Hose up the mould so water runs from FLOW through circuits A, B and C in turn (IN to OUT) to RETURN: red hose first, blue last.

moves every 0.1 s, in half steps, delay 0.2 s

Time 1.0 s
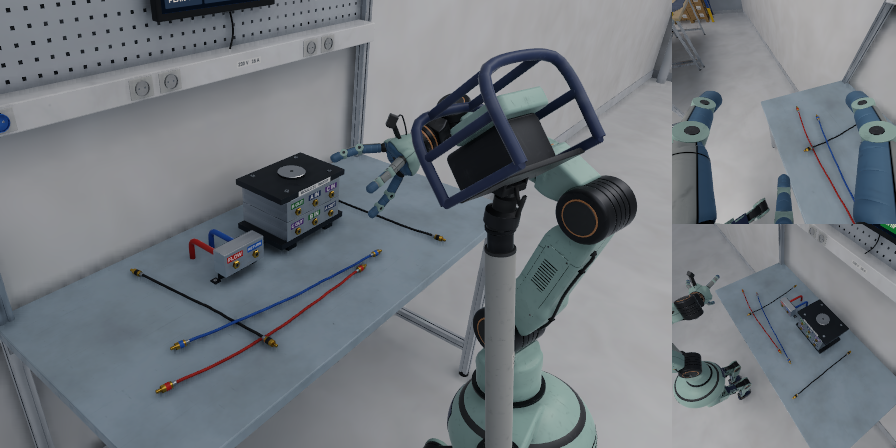C532 R520638508422547460479541589142t500418647i571541647m429541647e621625465

hold
B501502500
B504506500
B507511500
B511516500
B515522500
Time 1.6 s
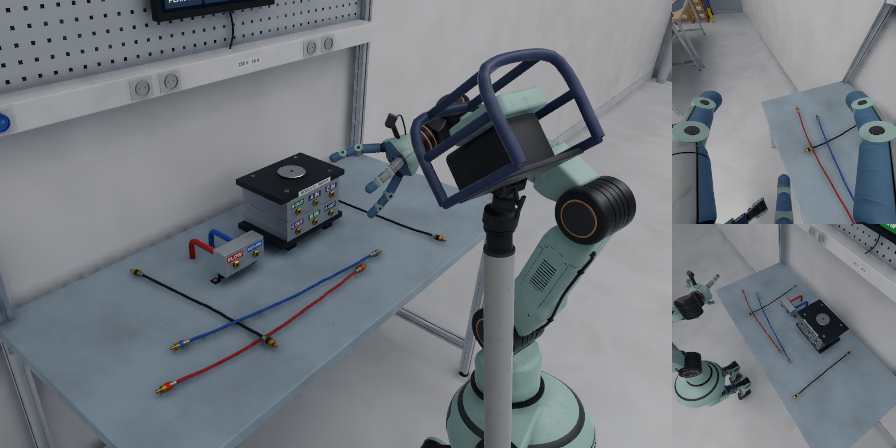C532 R519638508422547460479541589142t500418647i571541647m429541647e620625465

B518527500
B520530499
B521533499
B522534500
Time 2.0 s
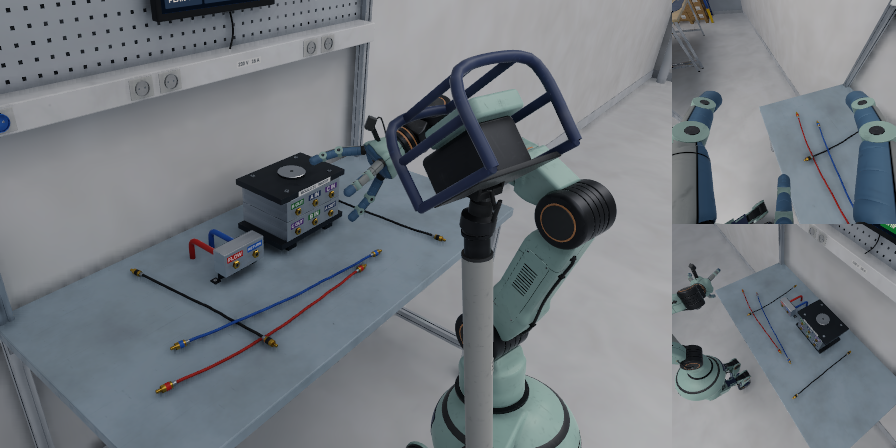C532 R508638503422547460479541589142t500418647i571541647m429541647e610625461

B524536500
B524536499
B523535499
B522534500
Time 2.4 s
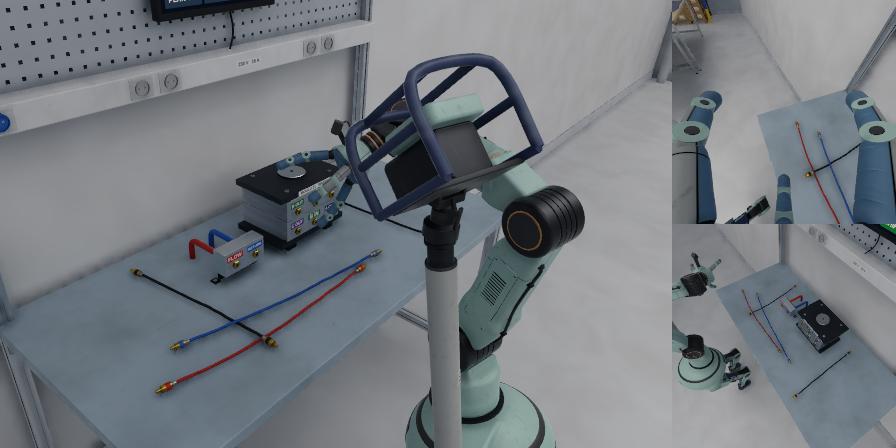C532 R491638496422547460479541589142t500418647i571541647m429541647e593625454

B521532500
B519528500
B516524500
B512519500
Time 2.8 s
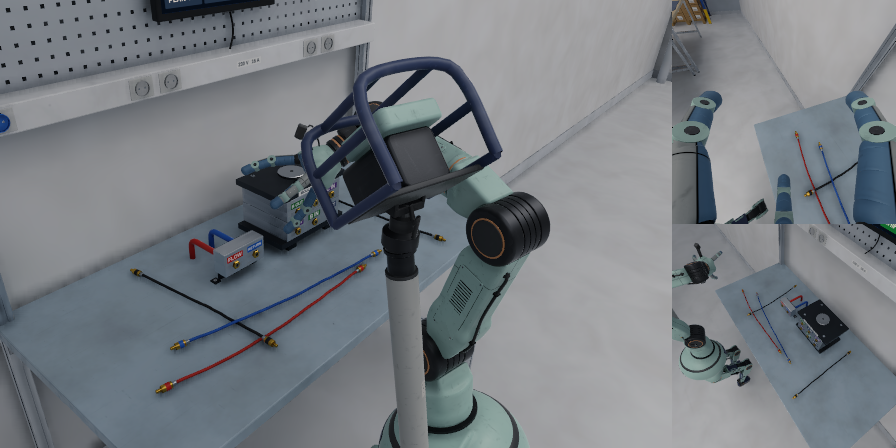C532 R475638489422547460479541589142t500418647i571541647m429541647e577625447

B509514500
B506508500
hold
hold
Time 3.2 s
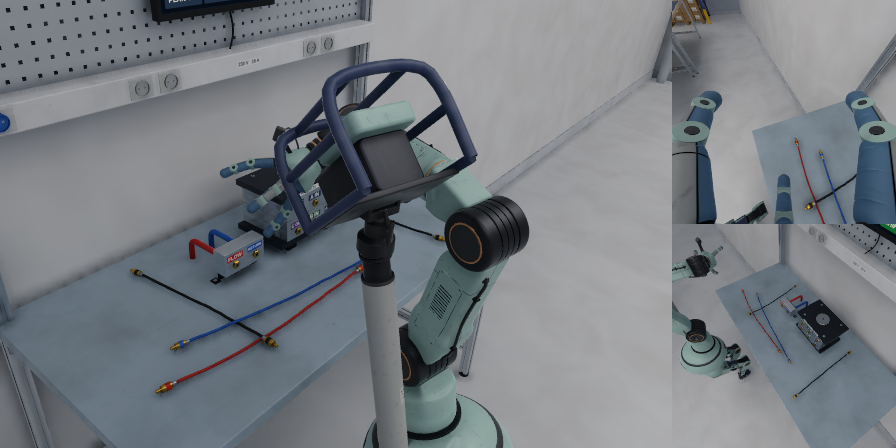C532 R467638485422547460479541589142t500418647i571541647m429541647e567625442

hold
hold
hold
hold
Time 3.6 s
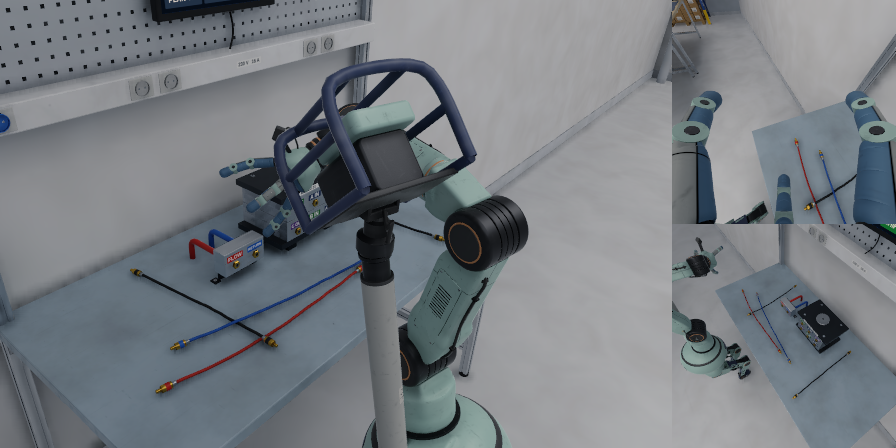C532 R467638486421547460479541589142t500418647i571541647m429541647e567625442

hold
hold
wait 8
R488532513509492498500t500507500i494497500m506497500
R475564528517484499500t500512500i490494500m510494500
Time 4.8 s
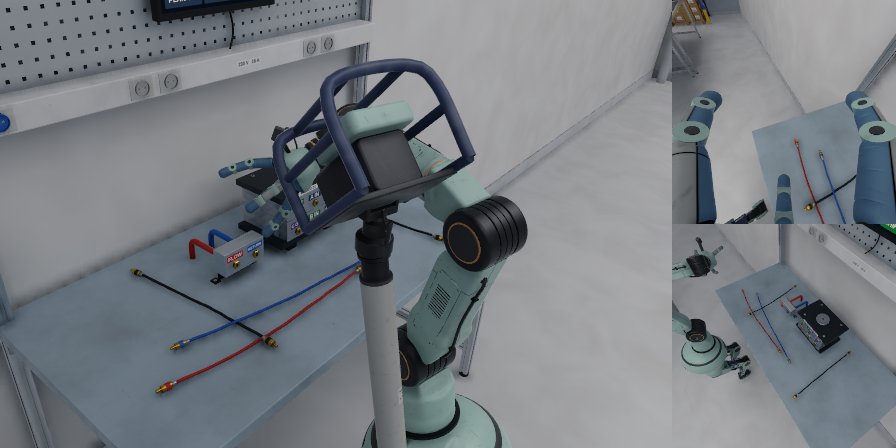C532 R467638485421547460479541589142t500418647i571541647m429541647e567625442

R466582538521480498500t500511500i490494500m510494500
R466586538523480499500t500509499i491495499m509495499
R466588536525478499500t500506500i491495500m509495500
R466588538523478499500t500505500i490495500m510495500
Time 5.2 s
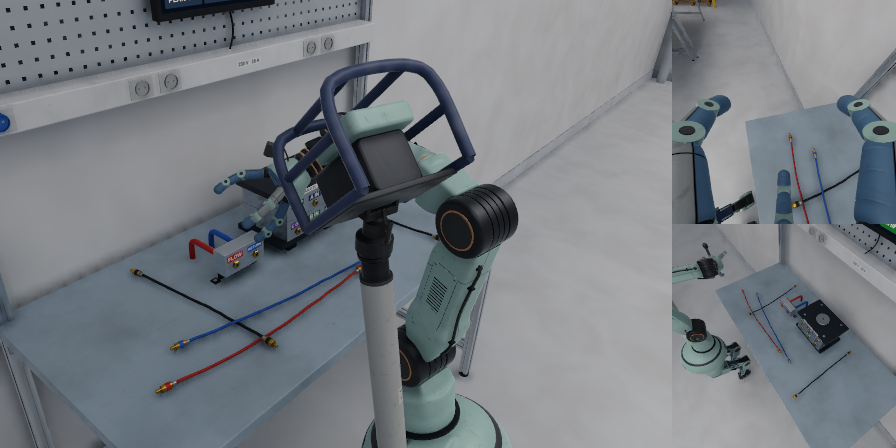C532 R462650490426552457470532590125t500429647i561535647m439535647e563623450

R466590538521480500500t500505500i490494500m510494500
R466592538521480500500t500507500i490494500m510494500
R468586538521482500500t500508500i490494500m510494500
R466588538523480501500t500508500i490494498m510494498
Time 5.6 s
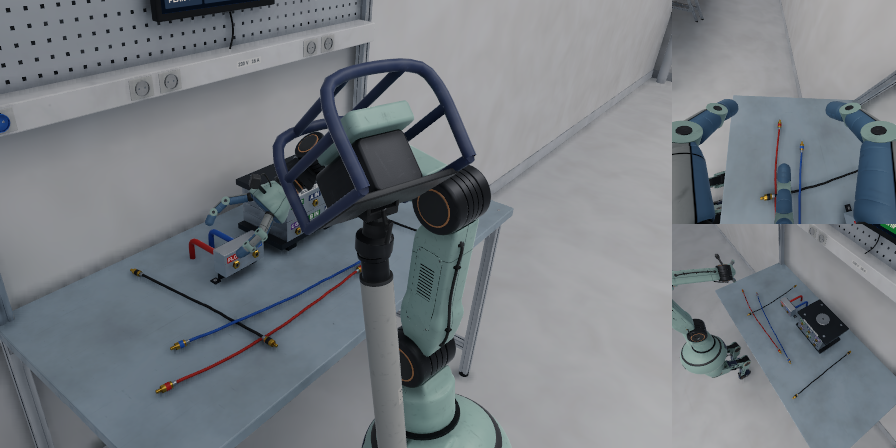C532 R455670499433560455456516588103t500437647i550529647m450529647e555620463

R466588538520480502500t500508500i490494494m510494494
R466588538520482502500t500509500i490494490m510494490
R466590538520482502500t500509500i489494488m511494488
R466590536520482502500t500511494i490494491m510494491
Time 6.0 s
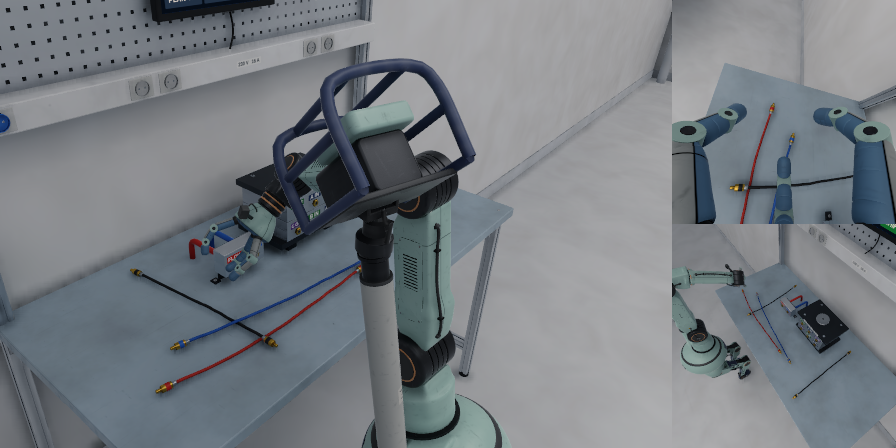C532 R447689507440566455442502582077t500447647i537522645m463522645e543621476

R466588538520484502500t500512490i490494495m510494495
R466588538520484502500t500512488i491495499m509495499
R466588536520482502500t500512491i496497500m504497500
R466588536520480502500t500509495i497498500m503498500
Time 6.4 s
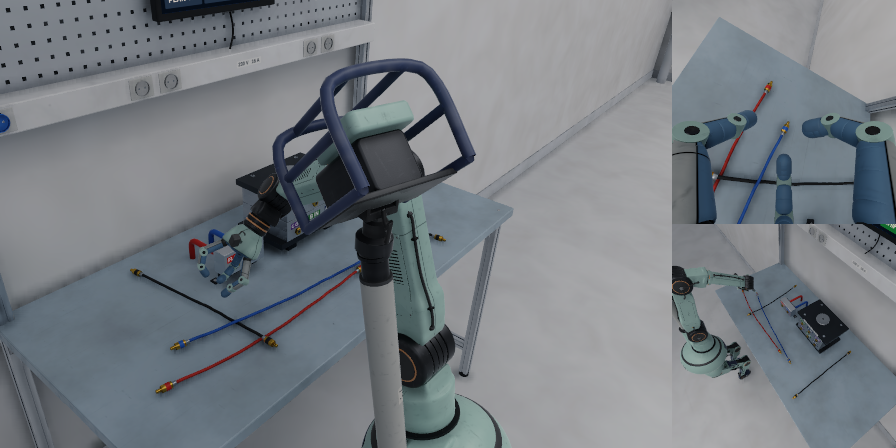C532 R440709515445572458432490572048t500461641i524514633m476514633e530624488

R466588531520482502500t500507498i498499500m502499500
R465586525522484502500t500505500
R466578515520484502500t500504500
R467570505516486501500t500503500
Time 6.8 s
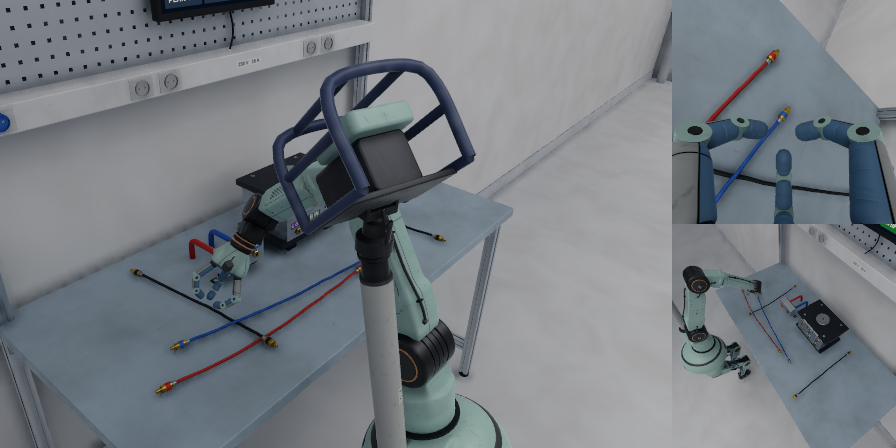C532 R432729523450577461422479559031t500473633i519511633m481511633e517632499

R471556498513490500500t500504499i497498498m503498498
R478544491508494500500t500500499i499500500m501500500
R488522492t500501500i501500500m499500500
R495506496502500501500
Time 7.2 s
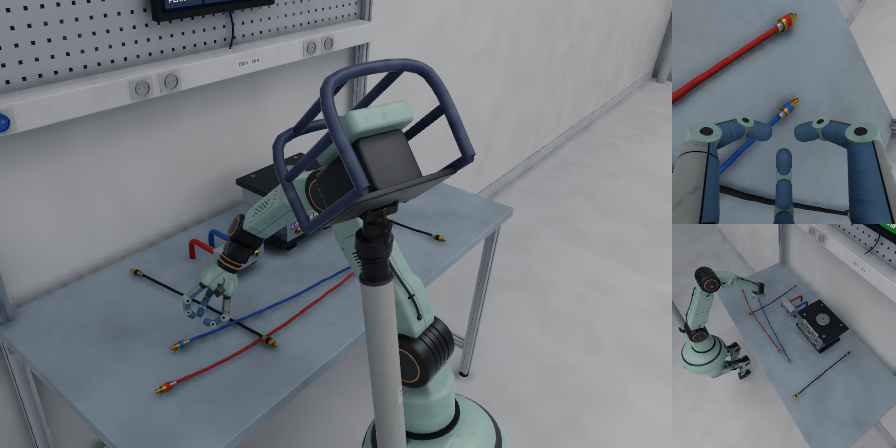C532 R425744524453581465416472547026t500478632i518510632m482510632e508639504

R500500500
hold
R499502498
R490516491500502500500
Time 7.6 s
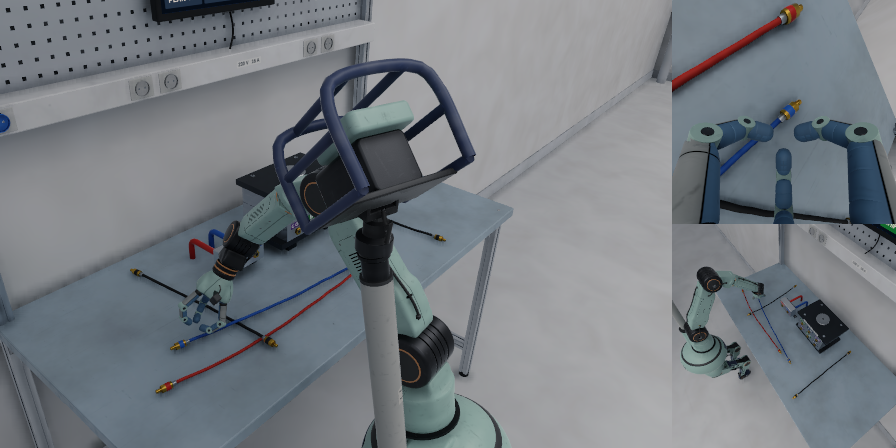C532 R424747524453582467416471546026t500479632i518510632m482510632e506640504

R482532484500504500500
R478538483498504501500
R480532484498504501500
R484526489500502500500
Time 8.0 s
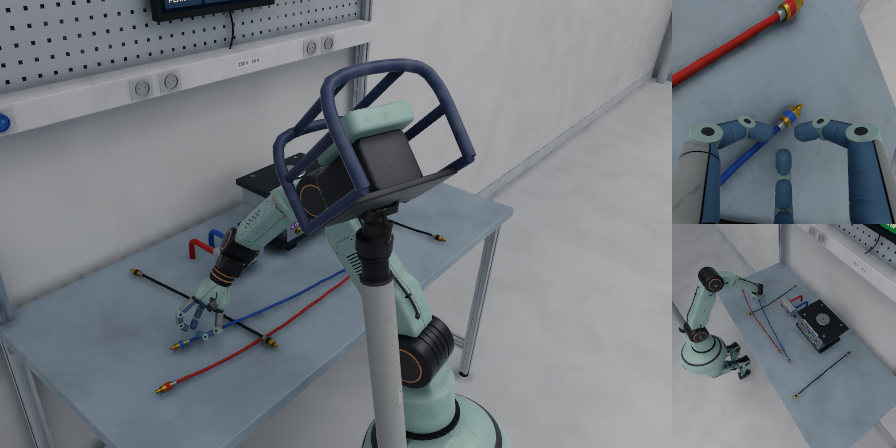C532 R421752521453582467417471548026t500479632i519510632m481510632e504642505

R488520490502500499500t500505500i496498500m504498500
R492514493
R496508499i496498500m504498500
R499504502t500504500i500501500m504498500
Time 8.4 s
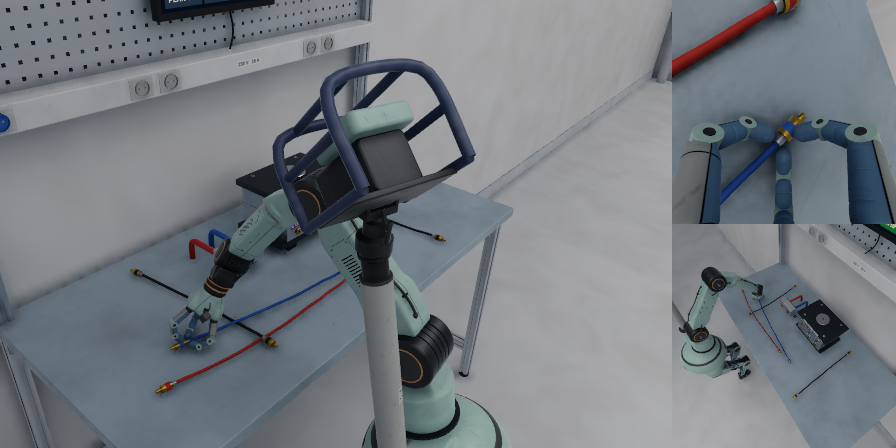C532 R418757519453582468417472548022t500481632i517509633m483509633e500645505

R502506501m504498500
Rt500504500m504498500
Rt500499500m501500500
Rt500500499i497498499m502498498
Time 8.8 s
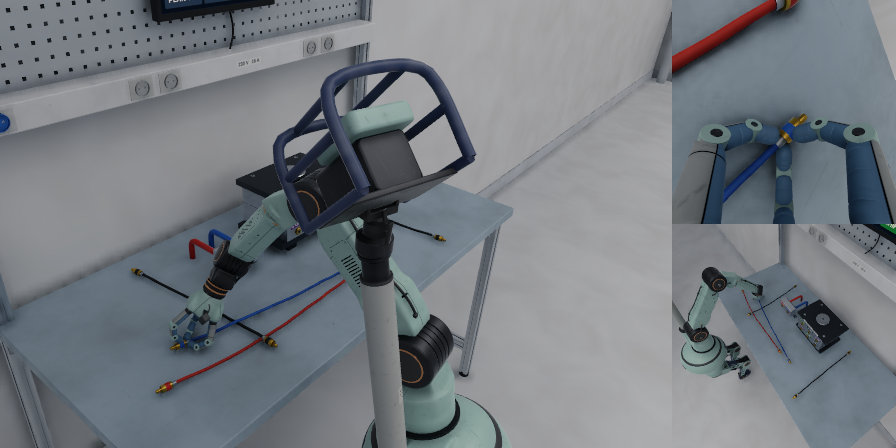C532 R418758519453582468417471548016t500486632i517510632m487507633e499645505

Rt500502498i495497498m504497497
R500500500
R500494500m503498498
R500480500
R500466500t500503498m504497497
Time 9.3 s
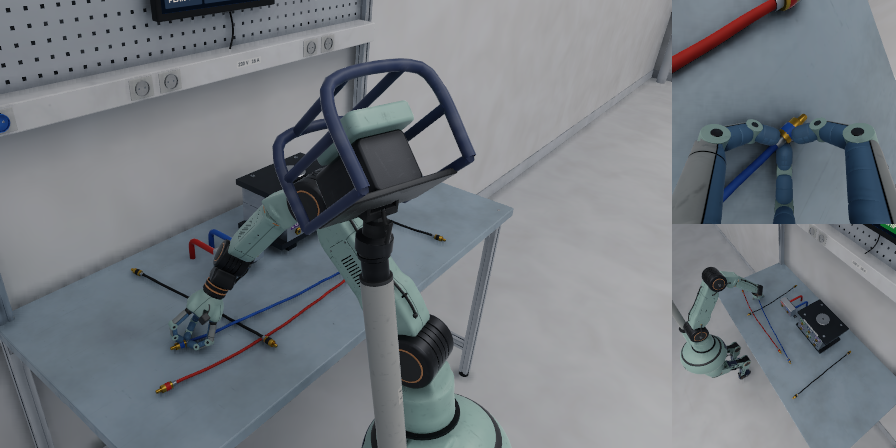C532 R418758519453582468417471549013t500486632i515508631m489507632e499645505

R500452500t500503499m503497498
R500444500i498499499m504496497
R500462500t500503498
Rt500504497
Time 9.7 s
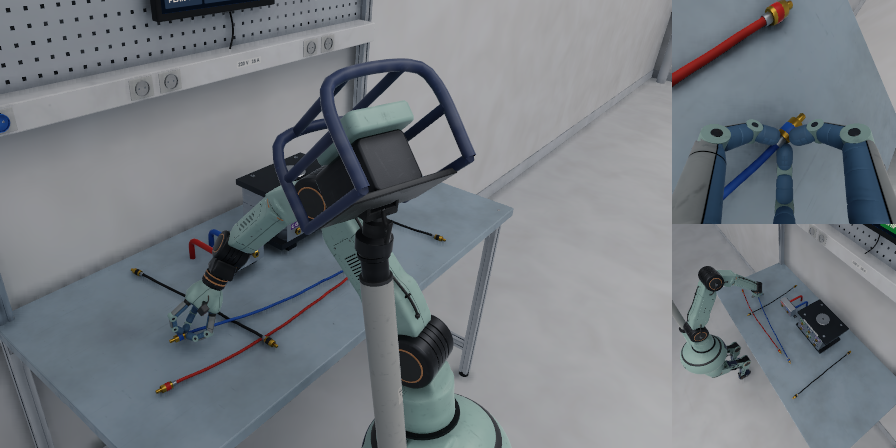C532 R418749519453582468417471549011t500487632i513507630m489507632e502642504

Ri497498499m505495496
Rt500505497m506494495
hold
hold
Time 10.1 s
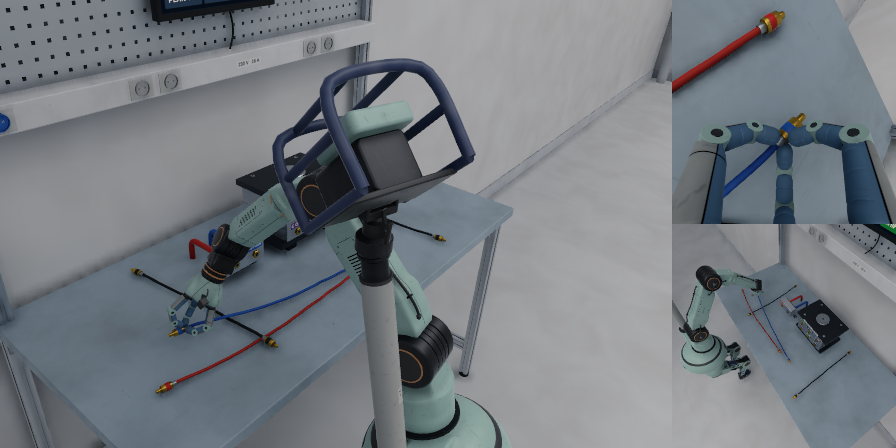C532 R418746519453582468417471549010t500487632i512507630m489507632e504640502

Rt500506497i497498499m507495495
R503500503
R520500523500498500500
R539500543
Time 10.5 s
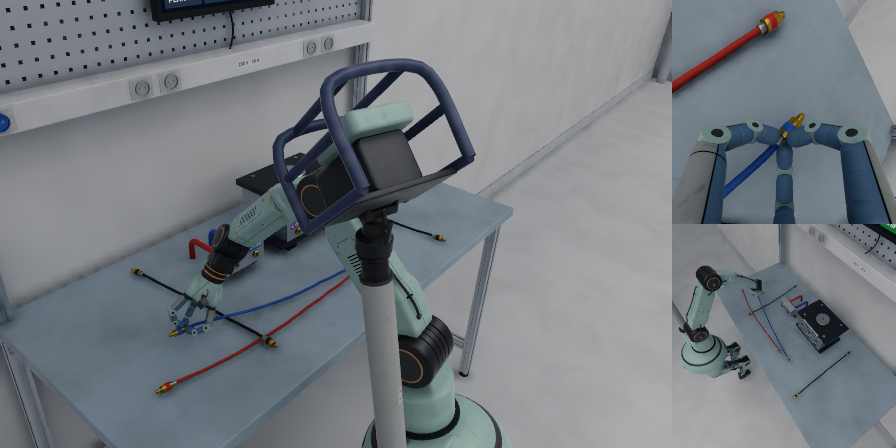C532 R418746519453582468417471549009t500487633i511506629m489507633e504640502

R555502560500496500500
R561502568500496500500
R562502571500496500500i498499500m507495495
R564504571500496500500t500505497i499500501m506495496
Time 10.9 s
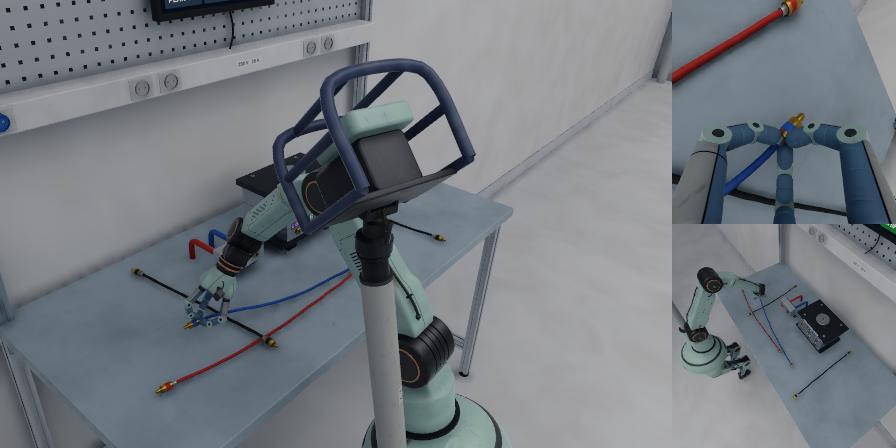C532 R427746529453582467416471547009t500487633i510505629m489507633e507640505

R564504571500496500500
R562502571501496498500
R562502571501494496500
R562502571
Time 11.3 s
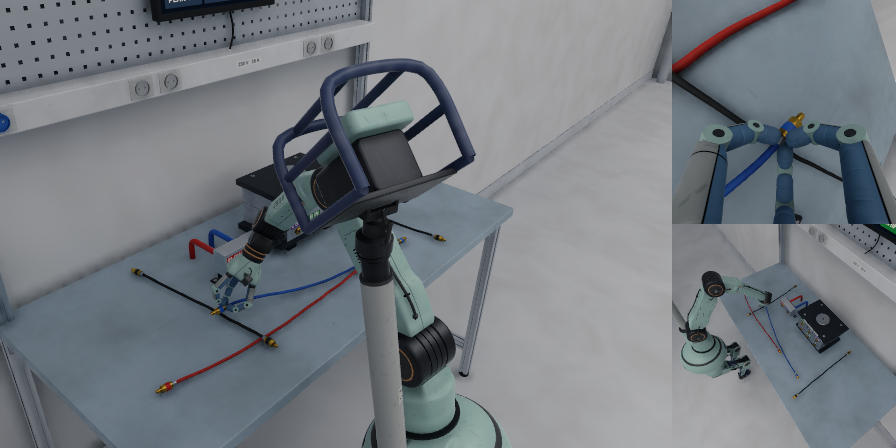C532 R441747544454582465415471544008t500487633i510506629m489507633e511641512

R562504571501496498500
R563502569500496500500
R563502569500496500500
R562504571
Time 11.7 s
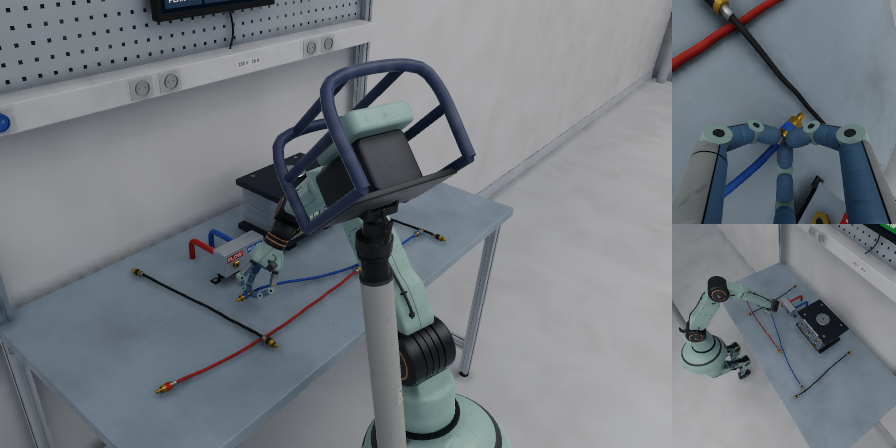C532 R454748560456582464413472541008t500487633i510506629m489507634e515644520

R560508566499500502500
R553512560499500504500
R543520551
R534530539500498500500
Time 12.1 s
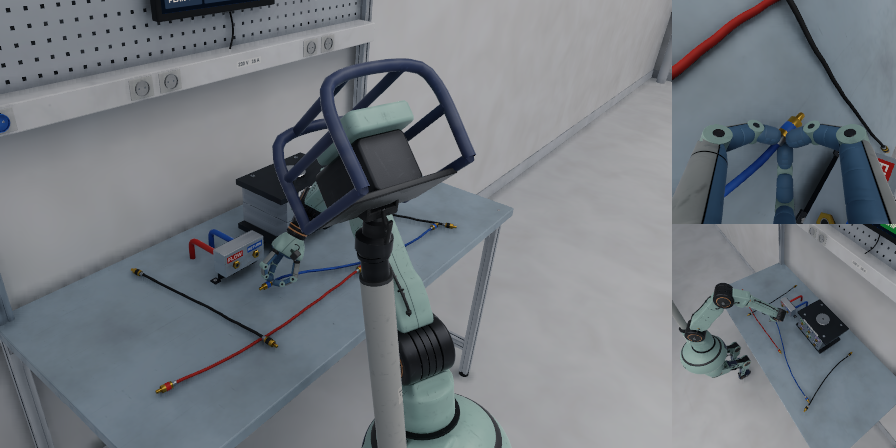C532 R468749575455581463413471540008t500487633i510506629m489507634e519648529

R521534521501496498500
R508534509503496497500
R501520502t500502498i501501501m503497497
Rt500496499i505503502m497500498
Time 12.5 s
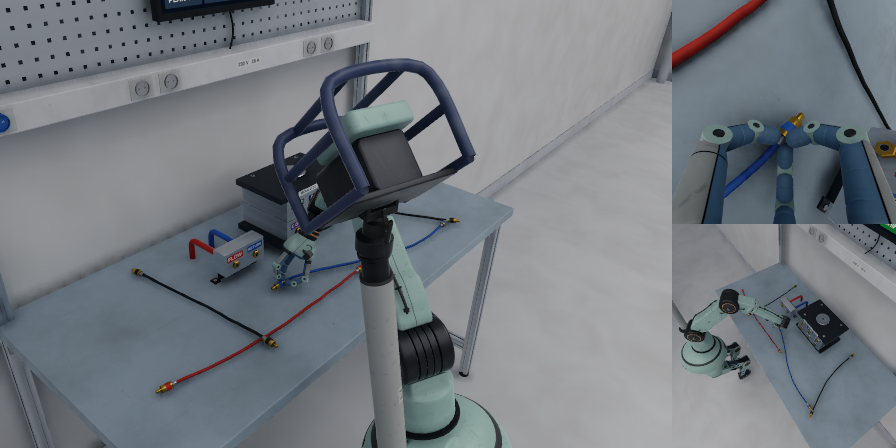C532 R474755582456581462412471539008t500487633i510506629m489507634e522655536

R500500500500500500500t500492499i508505503m493503499
Rt500492500i508504503m492503500
hold
Ri502501501
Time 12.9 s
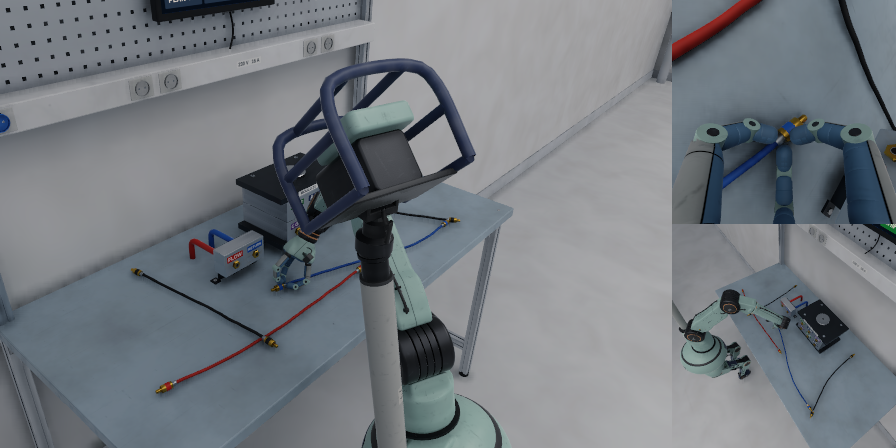C532 R474757582457582462412471538019t500482632i515509631m486509632e521656537

Rm499501500
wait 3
R500498500
R502496501
hold
hold
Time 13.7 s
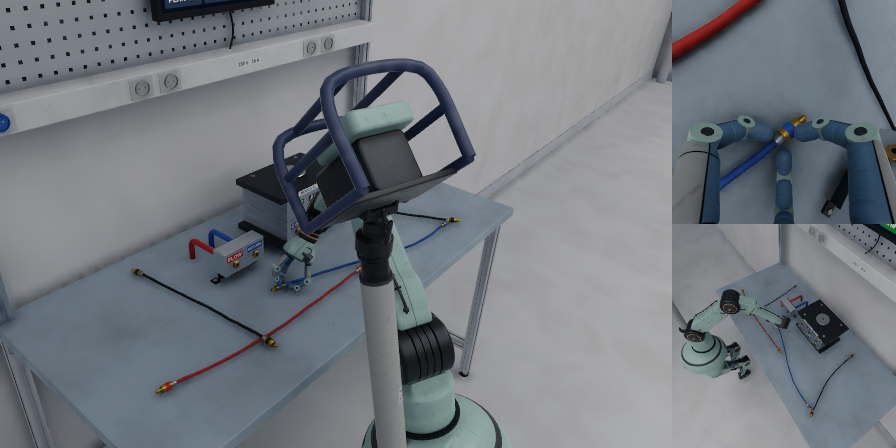C532 R474757582457582462412471538027t500478633i518510633m481511633e521656537

hold
R508478507501496496500
R512458508505492491500
R500448485505496485500
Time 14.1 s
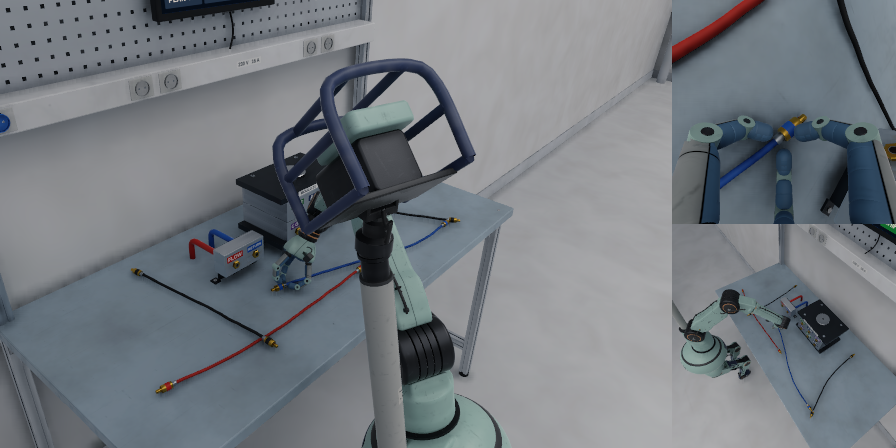C532 R475756582457582462412472538027t500478633i518510633m481511633e521655537

R481448459502502480500
R468458447500506473500
R464474445498510470500
R464484447497512470500
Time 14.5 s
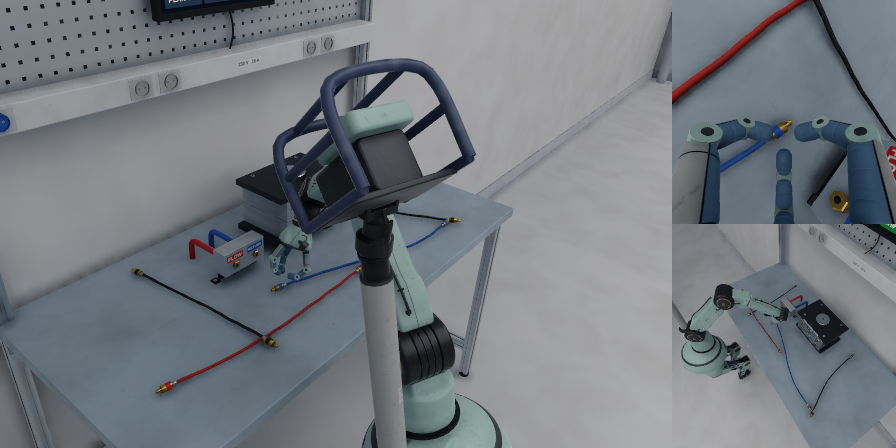C532 R473745577468588464408482536027t500478633i518510633m481511633e521649530

R464486445497510468500
R464488447498508466500
R462490447498508466500
R463490449497508468500
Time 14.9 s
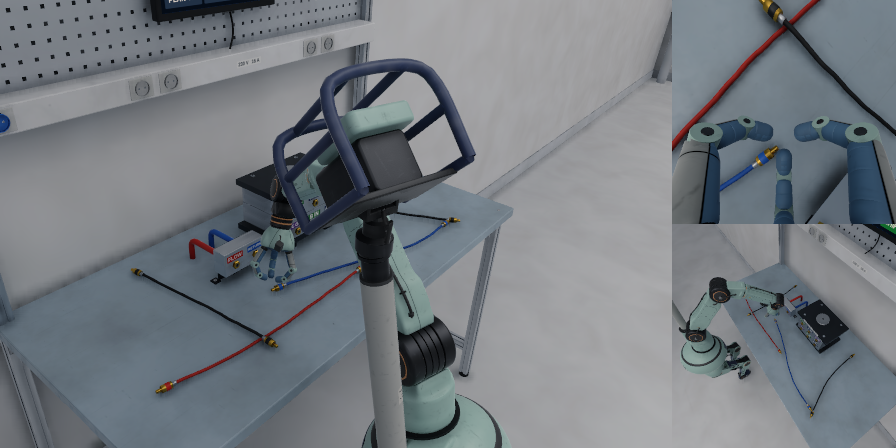C532 R466741565487592464410504543027t500478633i518510633m481511633e515645522

R465490450498508466500
R467492450498506466500
R469496451500506466500
R471500450502504467500
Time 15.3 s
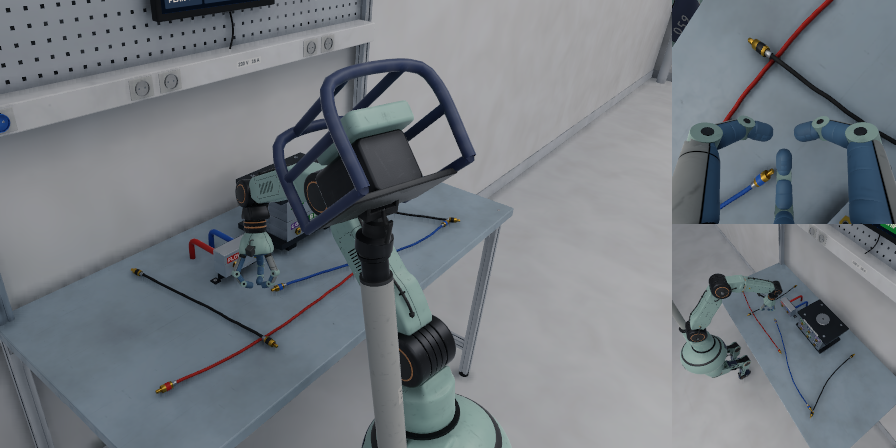C532 R459739554509593463417527548027t500478633i518510633m481511633e507647518

R475504451502502467500
R480512448502500467500
R487520452501500469500
R501530461499502475500
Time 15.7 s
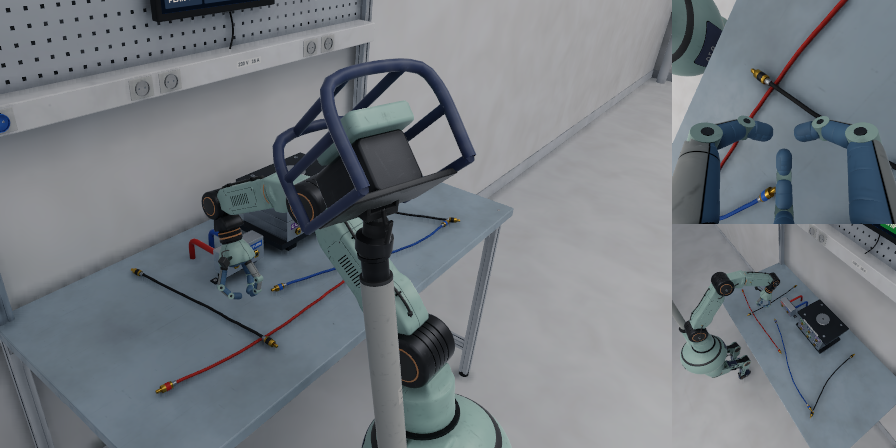C532 R454739543530588464427546551027t500478633i518510633m481511633e498652515

R511532476501502484500
R510520488
R503506497
hold
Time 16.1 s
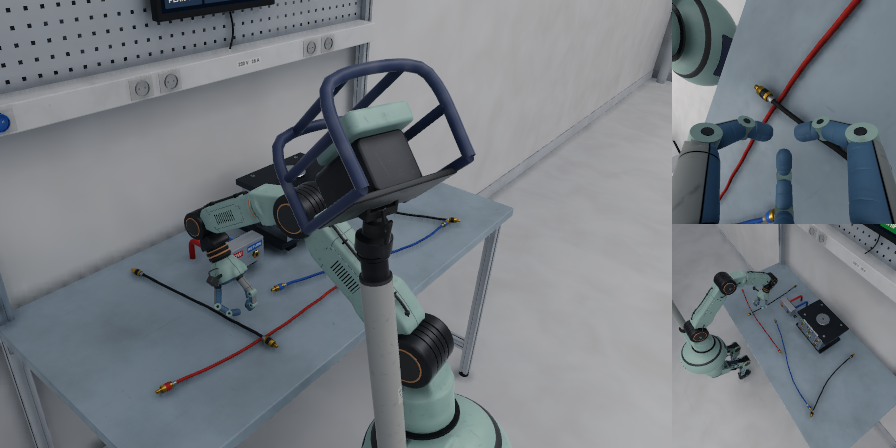C532 R455745536544582464436557552027t500478633i518510633m481511633e492657513

hold
R509522492498500499500t500498500i503502500m498501500
R515544484
R516546480t500498500
R516540482
